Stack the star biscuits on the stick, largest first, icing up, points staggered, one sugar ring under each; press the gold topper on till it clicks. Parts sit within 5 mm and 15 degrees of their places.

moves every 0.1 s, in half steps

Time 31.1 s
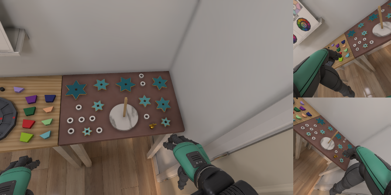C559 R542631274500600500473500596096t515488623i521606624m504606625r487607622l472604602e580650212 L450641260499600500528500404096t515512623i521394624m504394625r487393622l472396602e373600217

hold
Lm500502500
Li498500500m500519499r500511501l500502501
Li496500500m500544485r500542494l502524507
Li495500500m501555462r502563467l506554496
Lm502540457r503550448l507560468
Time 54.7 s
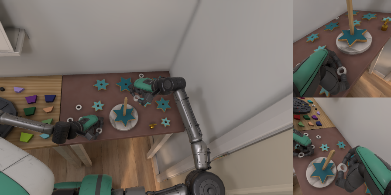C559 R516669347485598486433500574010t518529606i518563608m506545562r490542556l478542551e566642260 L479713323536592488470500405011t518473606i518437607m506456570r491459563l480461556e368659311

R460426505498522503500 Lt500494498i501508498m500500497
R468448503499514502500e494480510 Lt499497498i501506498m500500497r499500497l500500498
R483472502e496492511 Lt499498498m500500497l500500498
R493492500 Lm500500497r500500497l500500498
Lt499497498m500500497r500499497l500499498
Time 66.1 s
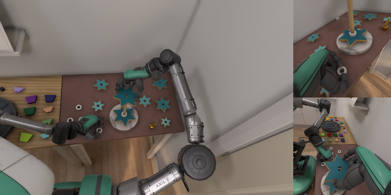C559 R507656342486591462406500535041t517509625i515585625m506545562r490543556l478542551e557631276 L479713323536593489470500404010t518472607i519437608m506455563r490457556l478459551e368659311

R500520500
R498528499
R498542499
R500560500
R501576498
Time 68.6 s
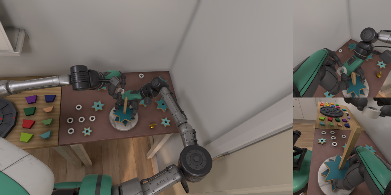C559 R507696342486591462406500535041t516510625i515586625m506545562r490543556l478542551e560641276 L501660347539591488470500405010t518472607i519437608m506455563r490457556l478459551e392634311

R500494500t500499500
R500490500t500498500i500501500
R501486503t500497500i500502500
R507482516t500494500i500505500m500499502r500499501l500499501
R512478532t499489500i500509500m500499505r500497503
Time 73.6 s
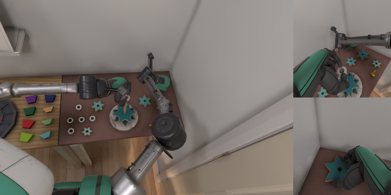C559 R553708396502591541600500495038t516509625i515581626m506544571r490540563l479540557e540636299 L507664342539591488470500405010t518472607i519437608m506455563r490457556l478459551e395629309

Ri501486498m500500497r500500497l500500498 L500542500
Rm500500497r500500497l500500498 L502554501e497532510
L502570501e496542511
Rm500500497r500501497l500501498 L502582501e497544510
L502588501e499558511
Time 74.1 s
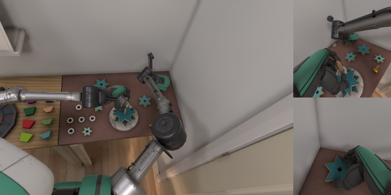C559 R553708396502591541600500495037t516509625i515580625m506544567r490540559l479540554e540636299 L507680342539591488470500405010t518472607i519437608m506455563r490457556l478459551e395637311

Rm500500497r500501498l500501498 L500584500e497562510
L500574500e499560506
Rm500501498r499501498l500501498 L501558503e498554503
L501542503e497544501
L500528500e500534500
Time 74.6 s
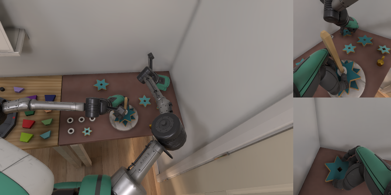C559 R553708396502591541600500495038t516509625i515580625m506544563r490542556l478542551e540636299 L507698342539591487469500405011t518472608i519437608m506455563r490457556l478459551e394652313

L502512501
L500506500
hold
hold
R498482499500496500500 L500500500t499498498i500505498
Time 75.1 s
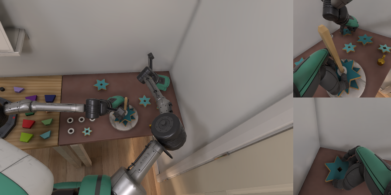C559 R553708396502591541600500495038t516509625i515580625m506545563r490542556l478542551e540636299 L507699342539591488469500405011t518472607i519437608m506455563r490457556l478459551e394654312

R495460493500488500500 L500496500500500500500t499500500i500501500
R488446484500472500500 L501494498t500501500i500499500
R478450474500456500500 L499492497t500502500i500498500
R471452465500446500500 L501488498t500503500i500497500
R468452463500440500500 L497486501t499505500i499494500m500501503r500501502l500501501
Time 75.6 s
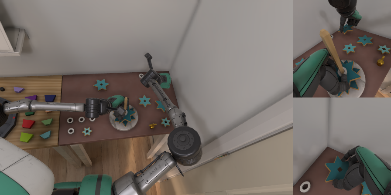C559 R549696391491591539597499525038t516509625i515580625m506545563r490542556l478542551e551631287 L507697342539591488469500405014t518474608i518435608m506455563r490457556l478459551e394653313

R466452462500438500500 L480480507t498509500i498490499m500501507r500500504l501502505
R465452464499440502500 L456478512500502500500t498506500m500502507r500501504l500501504
R465452464499440502500 L426488517500506500500t499503499m500500506r500503504l500501503
R464452466500438500500 L403504521500512500500m500500505r500502504l500501504
R464452466500438500500 L390518520500516500500r500501505l501501504
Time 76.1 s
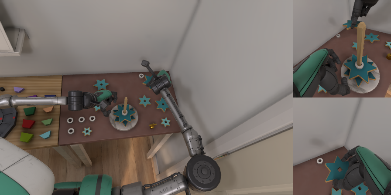C559 R537683380470592526564499577038t516509625i515580625m506545563r490542556l478542551e562636268 L489695346538591486464501407026t516482607i516425607m506457573r490460563l478461557e380652313

R466452467499440502500 L386528518501518503500
R466452467499440502500 L385532515501518503500
R467454465499438502500 L385532515499520502500r500500501l500500501
R464452466499438502500 L391534514499518502500
R464452466499438502500 L403534513502516501500
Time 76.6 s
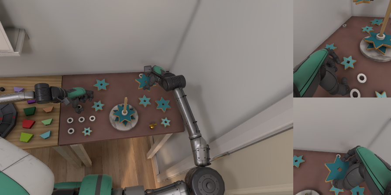C559 R528670370460592506513500599038t516509625i515580625m506545563r490542556l478542551e565639262 L459704350534592480450500414026t516482607i516425607m506457574r490460566l478461560e352657306

R463452467499438502500t502514499r500501500 L430536510500512500500
R463454467499440502500 L458534506499508502500
R462456466497440501500e490484522 L483520502
R461458464497438501500 L495506501
R457464462497440501500
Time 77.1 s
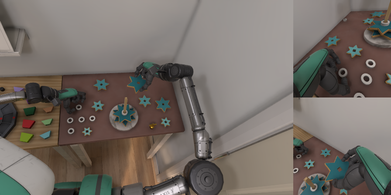C559 R518659360464592484458500591038t517509625i515580625m506545563r490542556l478542551e563635266 L451709351533592479445500416026t516482607i516425607m506457574r490460566l478461560e345660302

R455468463499444502500
R460480465499456502500
R469490470497472501500
R481496480497486501500
Rt500514499
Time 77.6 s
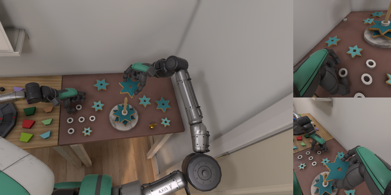C559 R510655353470592474434500576038t517509625i515580625m506545563r490542556l478542551e560632270 L451709351533592479445500416026t516482607i516425607m506457574r490460566l478461560e345660302

hold
hold
R492500482 L501516498t501494500i501505500
R487500463 L501528498t501489500i501511500
R488502456 L501524498500498500500t501489500i501512500
R490502462 L501510498i501505500
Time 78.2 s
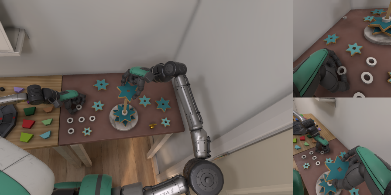C559 R508655346469591473434500575038t517509625i515580625m506545563r490542556l478542551e563635266 L451713351533592479446500416012t517473607i517434608m506457574r490460566l478461560e346661302

R493504473 Lt500501500
R496504484 Lt499506499i500502499r500500499l501499499
R497506494 Lt499503498i500506497m500500497r500500497l501499498
R498512499 Lt500499498i501506497l501499497
R500518500 Lt500494499i501507498m500500497r500500497
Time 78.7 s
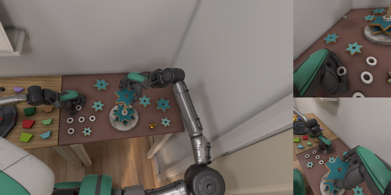C559 R506657342469591473434500575038t517509625i515580625m506545563r490542556l478542551e564638263 L451714350533592479446500416013t517476606i518438606m506457572r490460564l479461558e346662302

R501526498 Lm500500497r500500497l501500498
R501538498 Lt500495499i501507498m500500497r500500497l500500498
R500552500 Lt501495498i502509497m500500497r500500497l500500498
R500566500 Lm500500497r500499497l500500498
R500578500 Lm500500497l500499498
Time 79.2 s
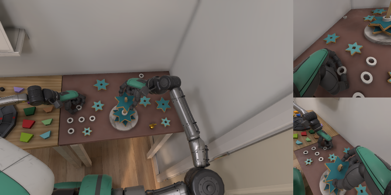C559 R507669342469591473434500575038t517509625i515580625m506545563r490542556l478542551e565642261 L451713350533592479446500416010t518472607i519438608m506457567r490460559l479460554e346662302

R500580500 Li501509496m500500497r500499497l500499498
R501578498
R501566498 Lm500499498r500499498l500499498
R500552500
R500538500
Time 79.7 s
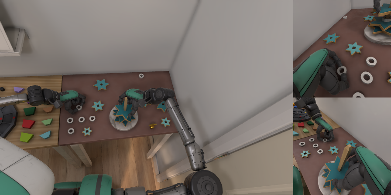C559 R507688342469591473434500575038t517509625i515580625m506545563r490542556l478542551e566646260 L451713350533592479446500416010t518472607i518437608m506456563r490458556l478459551e346662302

R500526500
R500512500
Rt499514499
hold
R500500500
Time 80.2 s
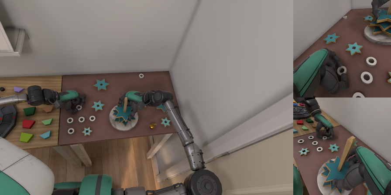C559 R507692342469591473434500575038t516509625i515580625m506545563r490542556l478542551e566646260 L451713350533592479446500416010t518472607i518437608m506456563r490458556l478458551e346662302

Rt500511499i501490499 L500496500
R500498500t500504500i500497500 L503480499
R500496500t500499500i500501500 L513456498
R500494500t500499500i500501500 L539436497e525468517
R500494500t500498500i500502500 L565424496t498497497m500499500r499499500e546462529
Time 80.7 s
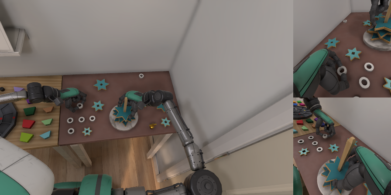C559 R506692343469591473434500575040t516508625i515581625m506545563r490542556l478542551e566646260 L453707350533592479446500416010t518472607i518437608m506456563r490458556l478458551e348658303

R500492500t500498500i500502500 L582420494498500499500e562462533
R503488502t500495500i500507500m500500502r500499501l500499501 L586420494e570464531
R517478514t500491500i500512500m500499506r500497503l500500503 L588414495499500497500e575460527
R532474525500502500500t499494500r500498506l500499503 L587414492
R540484527500516500500i500505500m500500506l501498506 L587416492
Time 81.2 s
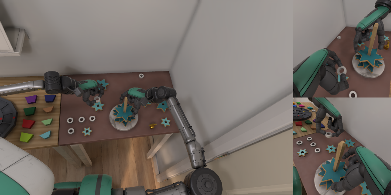C559 R510687345469591473435500576054t516499625i515593625m506544568r490540559l478541554e565644262 L478684349534592478446500416011t517472607i518437608m506455563r489457556l478458551e367647311

R542494524500530500500m500500506r500500503 L586414494499502497500
R543504518500544500500r500500502l500500503 L585418493
R543510513500552500500r500500502l500500502 L580422493
R542512510503558499500m500500501r500500502 L563436495
R542512510501560498500r500500502 L544454495e547466490
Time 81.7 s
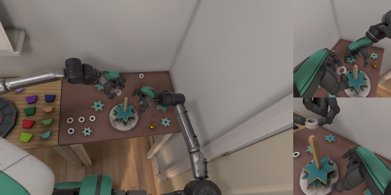C559 R520688350462591485465500594055t515499625i515594625m506544574r490540564l478539559e567653253 L498664348534591477445500416011t517472607i518437608m506455563r489457556l478458551e389637312

R542512510500560500500r500500502l501500501e502534460 L522474499e525476493
R541514509500558500500
R541516509501558498500 L499500502
R540514511501560498500
R538514510500560500500
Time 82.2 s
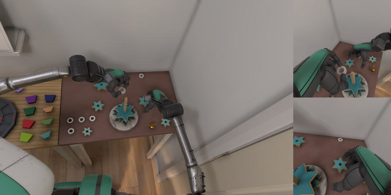C559 R532692354460591508519500598055t515499625i515594625m506544574r490540566l479539560e567660244 L502660347535591478446500416011t517472607i518437608m506455563r489457556l478458551e392634311

R538514510500560500500 L500498500498500499500
R540516511498560499500
R538516510498558499500 L498500499
R538516510499558497500
R538516510499560497500
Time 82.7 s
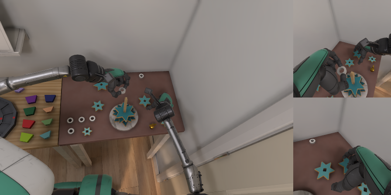C559 R544696358471591529572500570055t515499625i515594625m506544574r490540566l479539560e568659246 L502660347535591477446500416011t517472607i518437608m506455563r489457556l478458551e392635311

R537516512500560500500
R537518512500560500500 Lt500497498i501510495
R534520513498558499500
R529522510498552499500
R524524507498538499500
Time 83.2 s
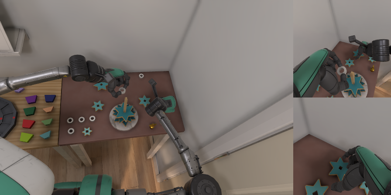C559 R554702362490591540597500524055t515499625i515594625m506544574r490540566l479539560e567649258 L502660347535591477446500416011t517472607i518438608m506455563r489457556l478458551e392635311

R519522506500524500500
R510514503500512500500
hold
hold
R500498500
R500500500t500502500i500497500 L501498498
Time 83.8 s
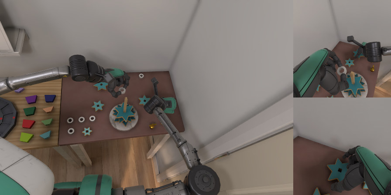C559 R556705363495591540599500513054t515499625i515594625m506544574r490540566l479539560e565646262 L502660347535591477446500416011t517472607i518438608m506455563r489457556l478458551e392635311

R501512498t500508500i500492500 L510500490e505486496
R500522496t500511500i500488500 L518502480e505474491
R500520496t500511500i500488500 L518504476
Rt500510500i500490500 L516506479
R500504500t500508500i500495500 L512508484
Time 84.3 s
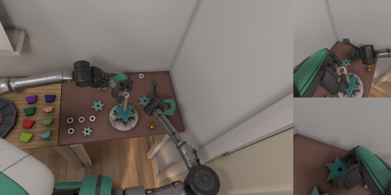C559 R556708362495591541599500513035t516511625i515580626m506544574r490540566l479539560e565647262 L506661343535591477446500416011t517472607i518438608m506455563r489457556l478458551e393631310

Rt499498500i500499500 L508508491
Rt500503500i501495500l500500499 L504510498
Rt500508499i501490499m500500497r500500497l500500497 L502514501
Rt500512499i501487499 L499522502
Ri501488498m500500497r500500497l501500497 L499532502
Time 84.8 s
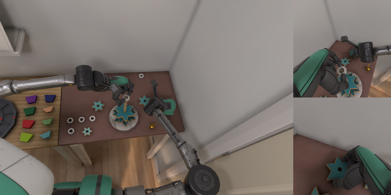C559 R557708362495591541599500513034t516512625i515578626m506544571r490540563l479539557e565647262 L507665342535591477446500416011t517472607i518438608m506455563r489457556l478458551e393632310

Rt500514499i501486498m500500497r500500497l501501498 L502548501
Ri501486498m500500497l501501498 L502564501
Rm500500497r500500497l500500498 L502580501e495542509
Re497504501 L500590500
Rm500500497r500501497l500500498 L502584501
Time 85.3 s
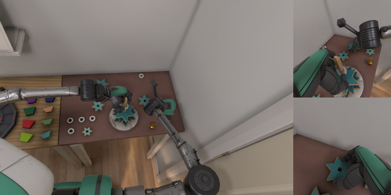C559 R557708362495591541599500513033t516512625i515578625m506544567r490540559l479540554e565647262 L507685342535591477446500416011t517472607i518437608m506455563r489457556l478458551e392641312

L501570503e500540504
Rm500500497r500501498l500501498 L499548502e498538503
L500532500500498500500e499532502
L499518502
Rm500501499r500501499l500501499
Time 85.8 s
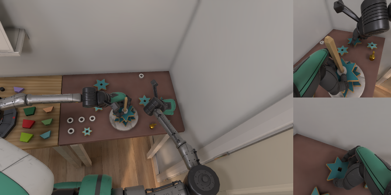C559 R557708362494591541599500513033t516512625i515578625m506544564r490541557l478541552e566647262 L507695342535591477446500416011t517473607i518437608m506455563r489457556l478458551e392649313

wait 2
Rr499502499 L502500501
R500500500 Lt499497499i502508496
R498480499498498499500 L499498502t500499500i501503499
R495458497500490500500 L499496502t500501500i500499500
R482442495501474498500 Li499498500
